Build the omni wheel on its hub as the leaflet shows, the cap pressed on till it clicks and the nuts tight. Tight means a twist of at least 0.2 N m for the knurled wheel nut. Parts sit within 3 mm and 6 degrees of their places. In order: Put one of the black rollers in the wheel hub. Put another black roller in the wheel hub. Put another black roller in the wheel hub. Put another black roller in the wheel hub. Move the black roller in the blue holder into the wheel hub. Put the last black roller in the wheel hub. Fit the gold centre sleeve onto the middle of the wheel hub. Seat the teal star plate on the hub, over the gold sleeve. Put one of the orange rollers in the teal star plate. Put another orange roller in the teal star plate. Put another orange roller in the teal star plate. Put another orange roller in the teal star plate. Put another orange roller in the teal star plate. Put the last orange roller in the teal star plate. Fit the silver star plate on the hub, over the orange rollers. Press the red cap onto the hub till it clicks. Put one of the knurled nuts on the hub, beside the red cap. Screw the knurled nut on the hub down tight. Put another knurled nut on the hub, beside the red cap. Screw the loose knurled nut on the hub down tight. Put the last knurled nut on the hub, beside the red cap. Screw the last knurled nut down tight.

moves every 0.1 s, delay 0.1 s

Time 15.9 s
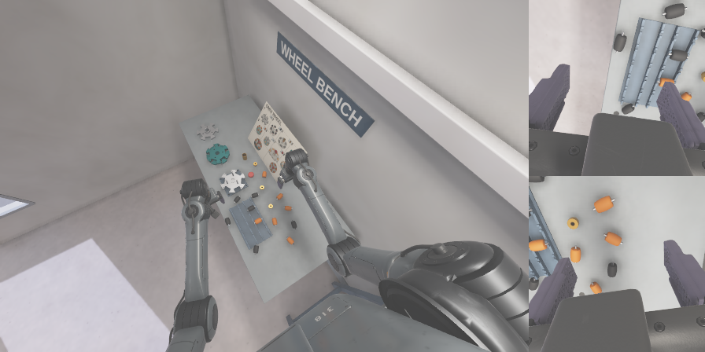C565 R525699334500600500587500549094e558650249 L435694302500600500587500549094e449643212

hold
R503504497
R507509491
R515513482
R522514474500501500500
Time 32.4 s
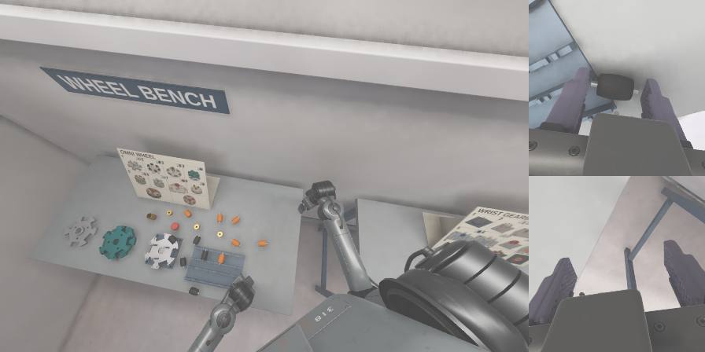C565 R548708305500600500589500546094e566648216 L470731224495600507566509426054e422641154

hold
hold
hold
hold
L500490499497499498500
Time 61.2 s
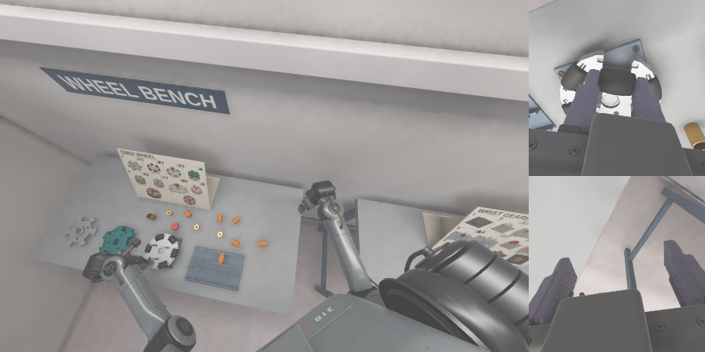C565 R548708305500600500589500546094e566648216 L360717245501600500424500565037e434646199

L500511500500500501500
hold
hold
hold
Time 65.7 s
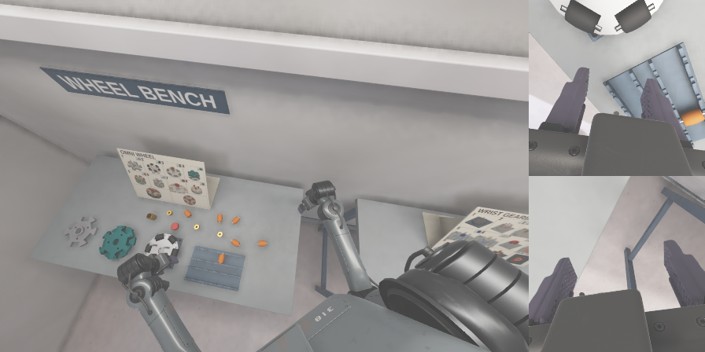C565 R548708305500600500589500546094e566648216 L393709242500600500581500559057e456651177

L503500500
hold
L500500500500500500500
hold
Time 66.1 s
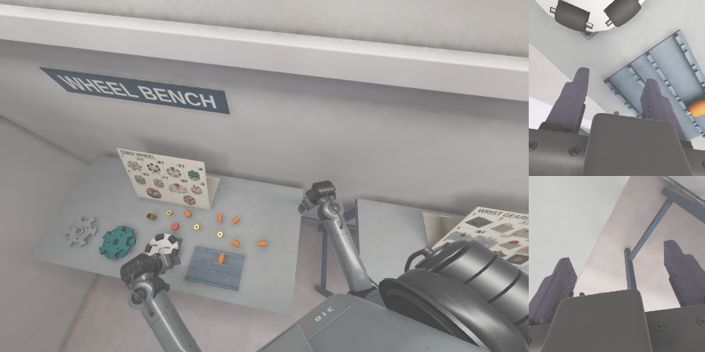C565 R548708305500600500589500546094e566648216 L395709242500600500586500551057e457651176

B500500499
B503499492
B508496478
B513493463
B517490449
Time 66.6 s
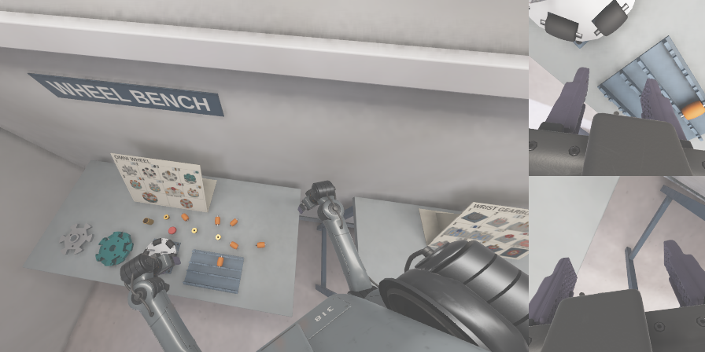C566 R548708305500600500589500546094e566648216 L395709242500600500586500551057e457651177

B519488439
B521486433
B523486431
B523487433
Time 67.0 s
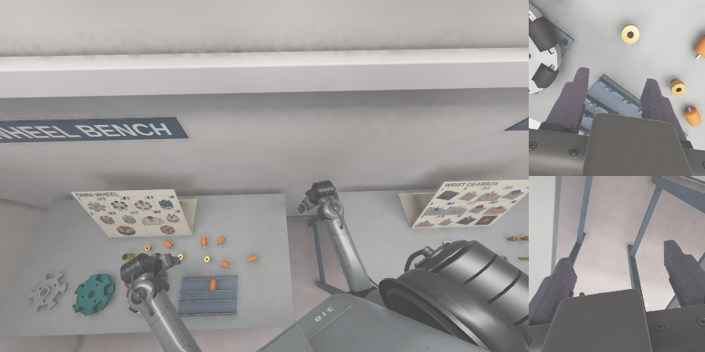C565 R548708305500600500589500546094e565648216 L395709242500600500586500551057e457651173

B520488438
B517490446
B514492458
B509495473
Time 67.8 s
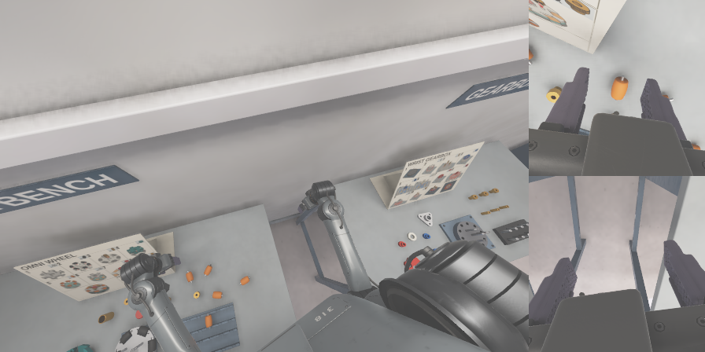C565 R548708305500600500589500546094e566648216 L395709242500600500586501551057e457651176

hold
hold
hold
L494497495500499500493
L486496490
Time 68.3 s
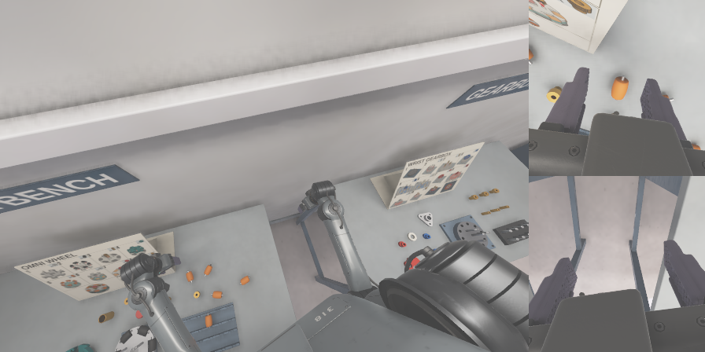C565 R548708305500600500589500546094e566648216 L395709242500600500586500551057e457651176

L474499482500498500500
L465504475500496500500
L460507472500495500500
L460507471500496500500
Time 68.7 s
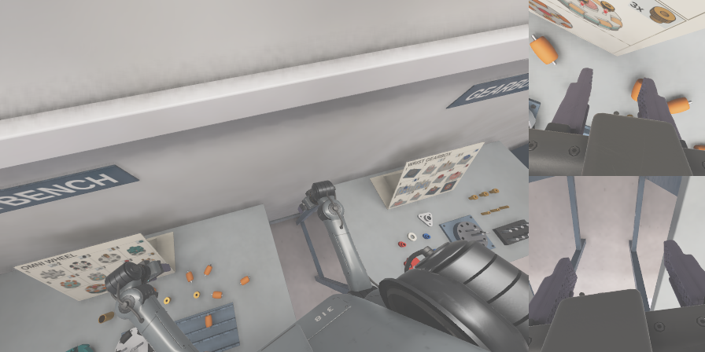C565 R548708305500600500589500546094e566648216 L384709235500600500584500554050e455651179

L459506471500496500500
L459507470500496501500
L459507470500496501500
L460507470499495500500
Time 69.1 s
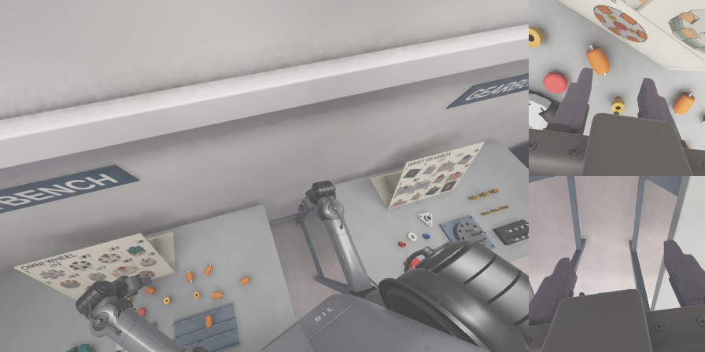C565 R548708305500600500589500546094e566648216 L368711224501600500581499559050e447650182

L459506471500495500500
L459506471500496501500
L460507471500496501500
L460507470499496500500
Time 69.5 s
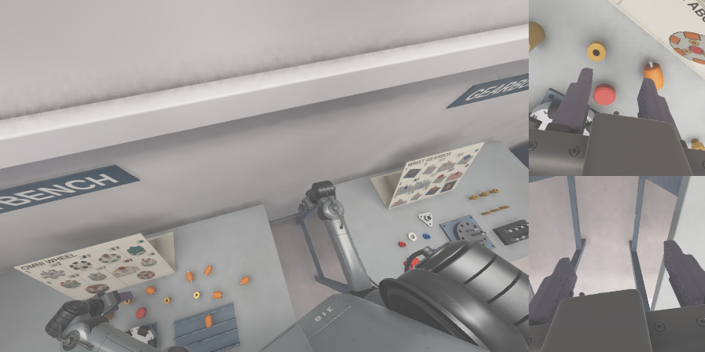C565 R548708305500600500589500546094e566648216 L350715211501600501576499564050e433648183

L460506471500496500500
L463506474500496501500
L473509480500497501500
L483510487
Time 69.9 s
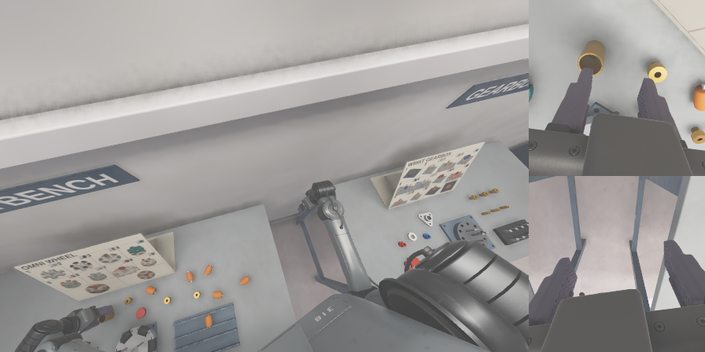C565 R548708305500600500589500546094e566648216 L331718197500600500572499570050e417642181

L492506494500499500500
hold
hold
hold
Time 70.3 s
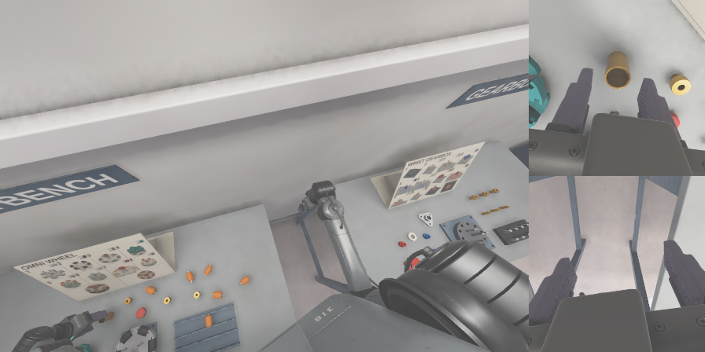C565 R548708305500600500589500546094e566648216 L326721194500600500571499571050e411639180

L501508500499500501500
L501516500
L502517500
L500513500
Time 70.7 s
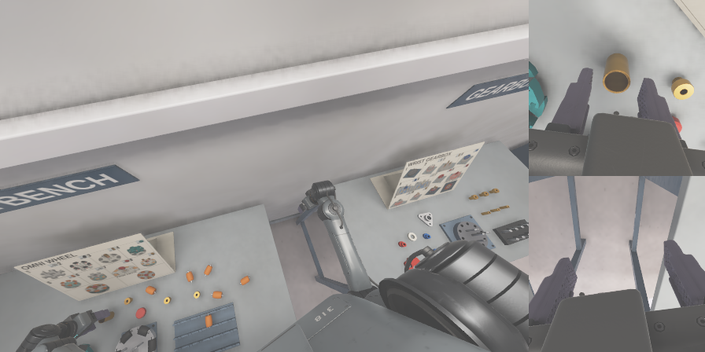C565 R548708305500600500589500546094e566648216 L326724194500600500571501571050e410638180

L499508500
hold
hold
L501500500500500500468
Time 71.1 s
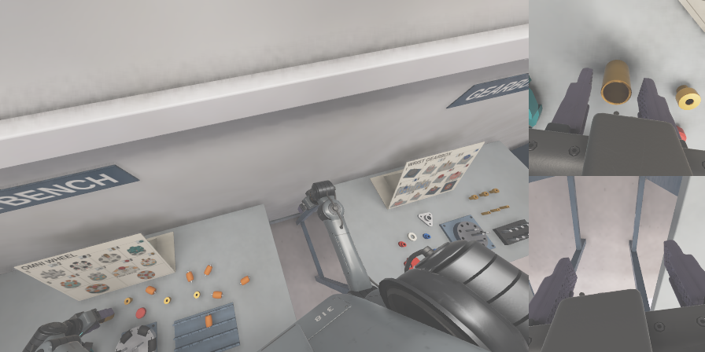C565 R548708305500600500589500546094e566648216 L326728194499600500571501571050e408637180

hold
hold
hold
hold
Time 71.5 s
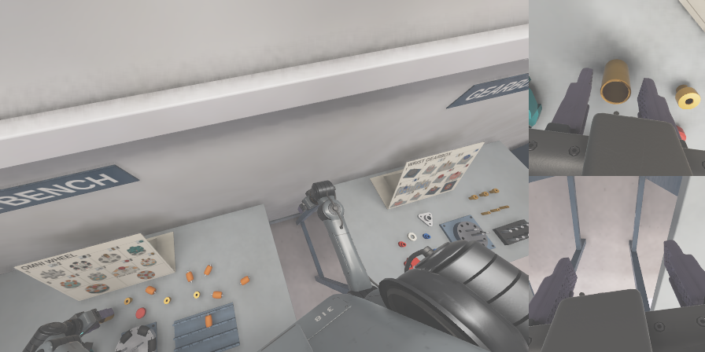C565 R548708305500600500589500546094e566648216 L326728194499600500571501571044e408637180

hold
hold
hold
L500491500
L500481500
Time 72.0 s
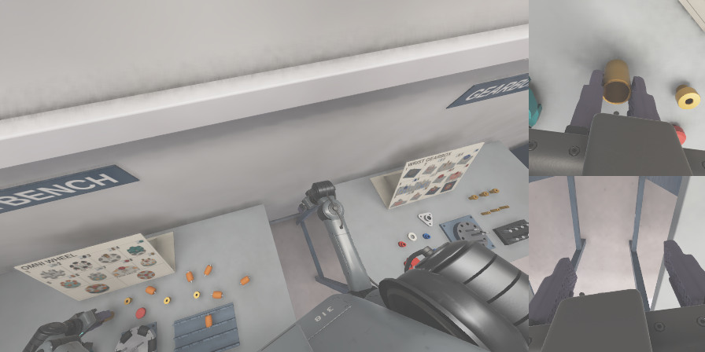C565 R548708305500600500589500546094e566648216 L326728194499600500571501571029e408637180

L499469500
L499460500
L500457500500500499500
L500459500
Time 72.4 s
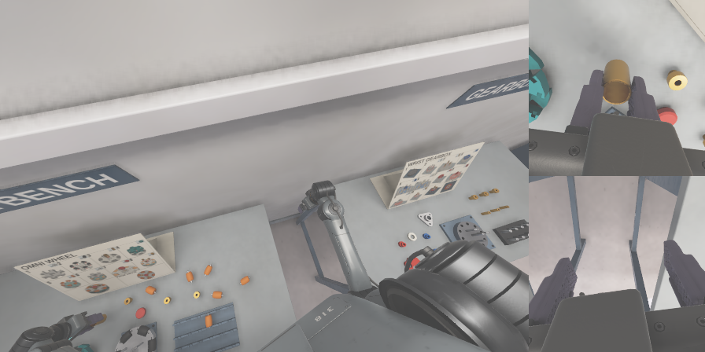C565 R548708305500600500589500546094e566648216 L326715194499600500571501571029e414640180

L499467501
L499477500
L500489500
hold
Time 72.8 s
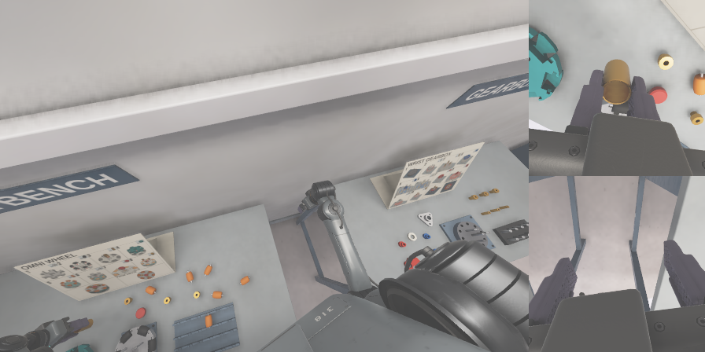C565 R548708305500600500589500546094e566648216 L326701194500600500571500571029e415641181

hold
hold
hold
hold
B499501504
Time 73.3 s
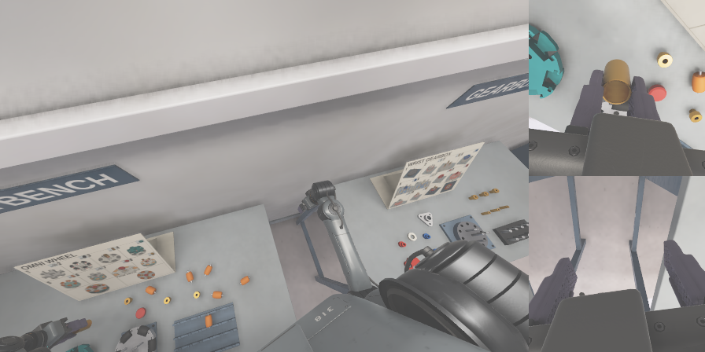C565 R548708305500600500589500546094e566648216 L326700194500600500571500571029e415641182

B495502516
B490504533
B485506548
L500499498501500500500 B482508558
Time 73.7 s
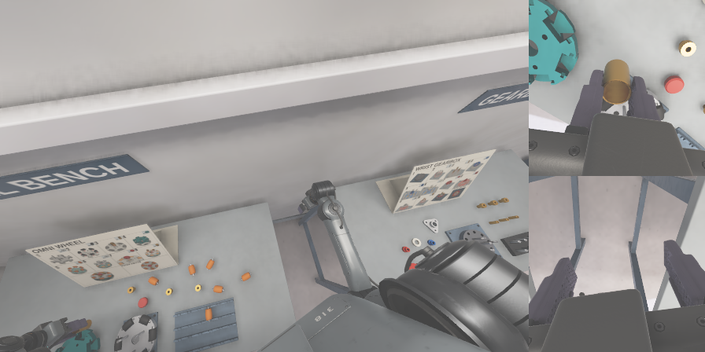C565 R548708305500600500589500546094e566648216 L326701194500600500571500571029e415641184

B481508564
L500500500 B481508565
B482507561
B485506551
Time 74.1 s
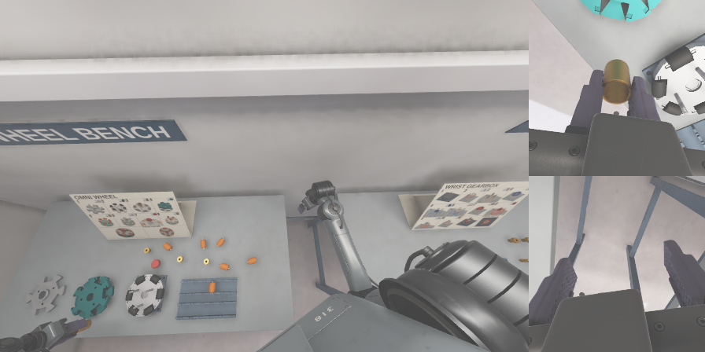C565 R548708305500600500589500546094e566648216 L326700194500600501571499571029e415641185

B489505538
B494503521
hold
hold
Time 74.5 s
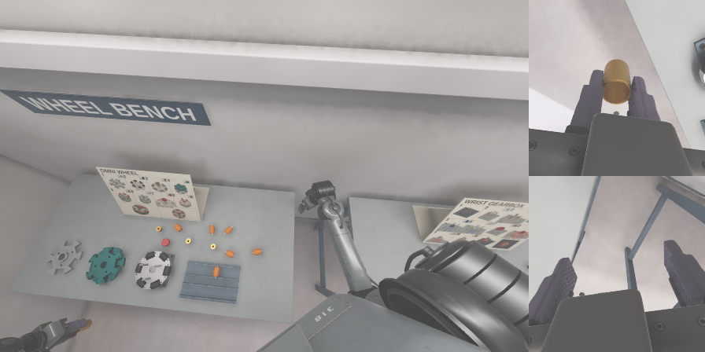C566 R548708305500600500589500546094e566648216 L326700193500600501571500571029e416641182

hold
hold
hold
hold
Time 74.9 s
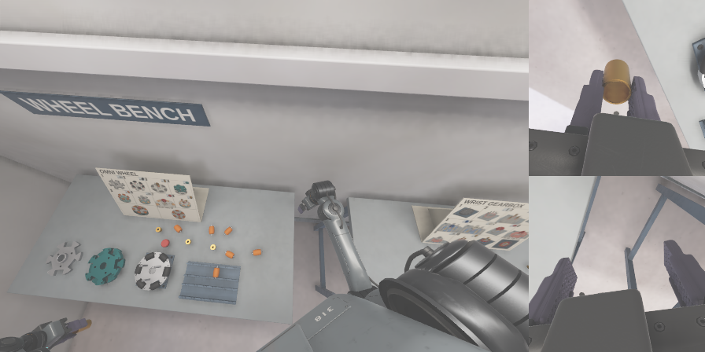C565 R548708305500600500589500546094e566648216 L326700194500600500571500571029e415641182

hold
L507500508500502500500
L516501518500504500500
L525504528500507500500
L531504535500509500500
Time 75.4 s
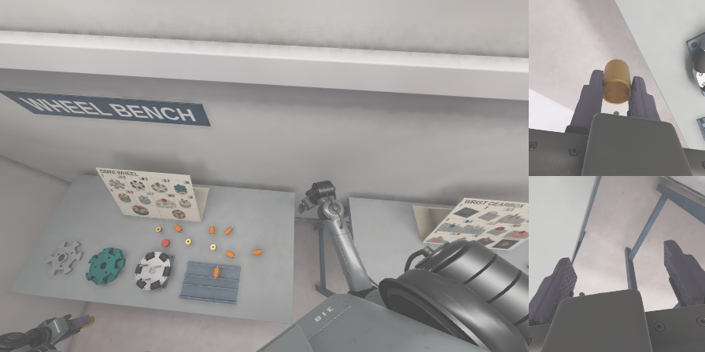C565 R548708305500600500589500546094e566648216 L328700196500600500572500569029e419643183

L534504539500509500500
L535504540500509500500
L535504540500509500500
L535504540500509499500
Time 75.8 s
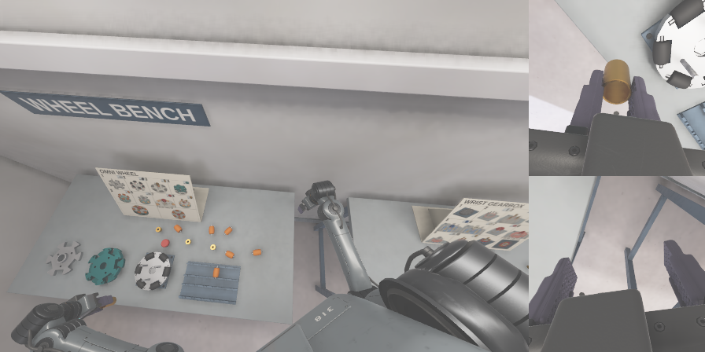C565 R548708305500600500589500546094e566648216 L344702214499600500581500558029e430647186

L535504540500509499500
L533507538500509500500
L526521530500508500500
L518533521501505500500
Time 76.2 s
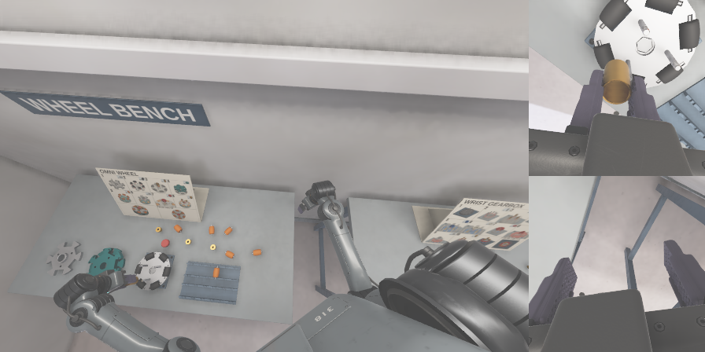C565 R548708305500600500589500546094e566648216 L360705231500600499589501546029e438649187

L509533511501502500500
L503525504
L500513500
hold
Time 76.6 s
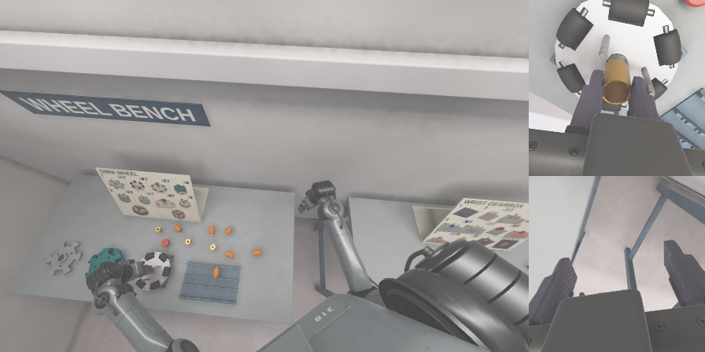C565 R548708305500600500589500546094e566648216 L365718237500600500591500542029e438649186

hold
hold
L499502501
L499504502499501500500
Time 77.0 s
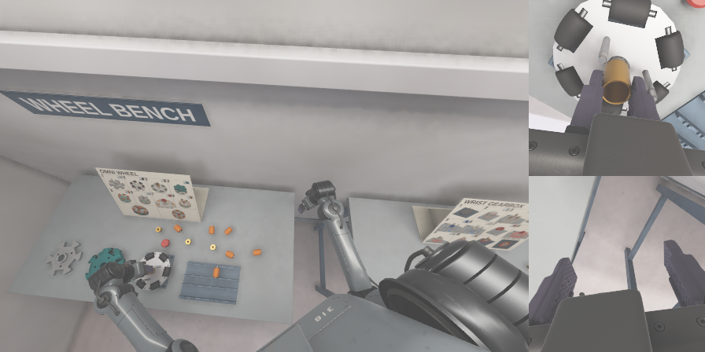C565 R548708305500600500589500546094e566648216 L365719237500600500591500542029e438649186

L500503501
L500502500500500500500
hold
L500501500
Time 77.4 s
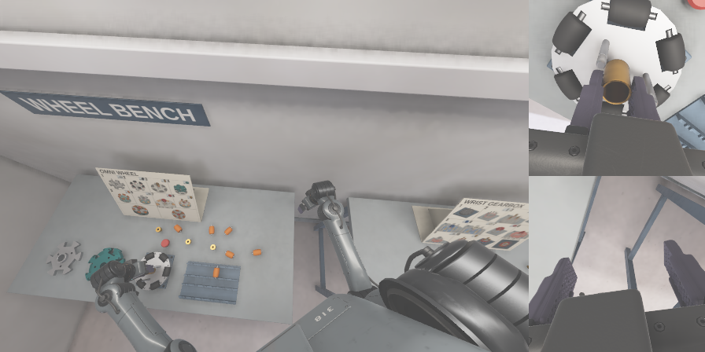C565 R548708305500600500589500546094e566648216 L365720237500600500591500541029e437649186

hold
hold
L501501500
hold
hold
L502501499
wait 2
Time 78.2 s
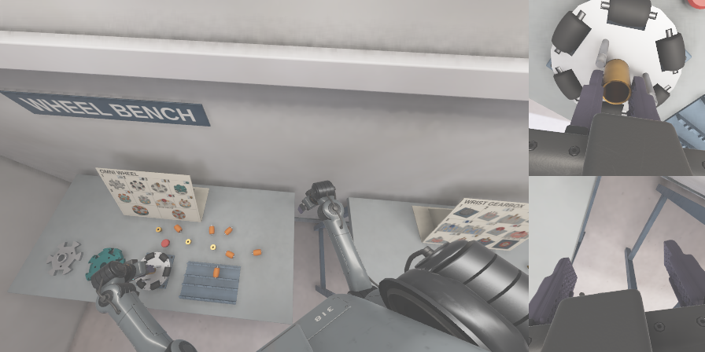C565 R548708305500600500589500546094e566648216 L365720237500600500591501541029e437649185

hold
L500502500
L499503501
L499502501
L499501500500500500514
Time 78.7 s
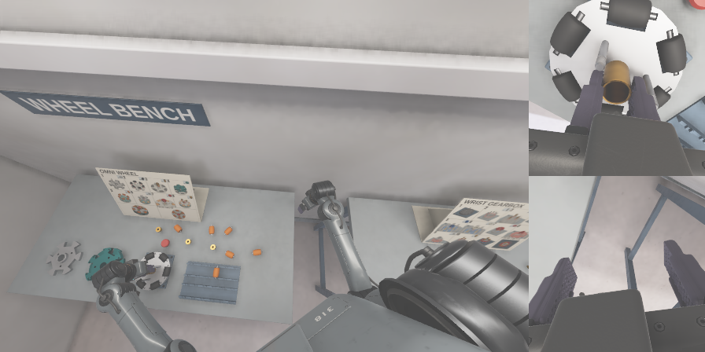C565 R548708305500600500589500546094e566648216 L365721237500600499591500541029e437649186

L500501500500500500506
hold
hold
hold
